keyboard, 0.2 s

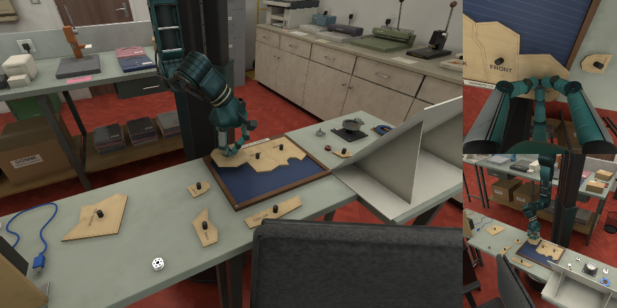R -15 400 557, 1 100 -1, -99 1 -14, 6, tips 0 -11 152, 10 6 152, -10 6 152. Base. Camera 463, -2 60 80, 100 3 0

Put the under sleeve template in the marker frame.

> f13 w1 x6
